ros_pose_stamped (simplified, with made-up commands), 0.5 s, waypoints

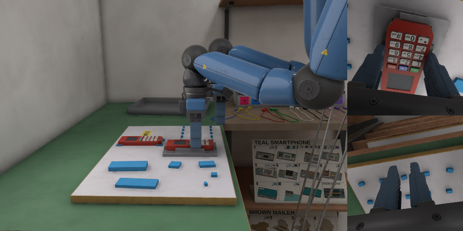R 346 -200 68, 0 0 -100, -3 100 0, 17. L 419 -35 50, 1 0 -100, -3 100 0, 57. Base. Camera 384 833 322, 11 -97 -22, -99 -10 -3
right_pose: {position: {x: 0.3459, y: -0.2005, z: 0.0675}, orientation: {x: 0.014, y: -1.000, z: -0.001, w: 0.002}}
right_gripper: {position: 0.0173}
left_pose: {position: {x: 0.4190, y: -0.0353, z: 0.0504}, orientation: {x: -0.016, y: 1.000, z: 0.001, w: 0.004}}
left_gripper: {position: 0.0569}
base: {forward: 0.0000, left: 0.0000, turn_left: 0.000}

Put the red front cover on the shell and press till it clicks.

right_pose: {position: {x: 0.3457, y: -0.2003, z: 0.0678}, orientation: {x: 0.014, y: -1.000, z: -0.001, w: 0.002}}
left_pose: {position: {x: 0.4188, y: -0.0351, z: 0.0492}, orientation: {x: -0.016, y: 1.000, z: 0.000, w: 0.001}}
left_gripper: {position: 0.0719}
base: {forward: 0.0000, left: 0.0001, turn_left: 0.000}
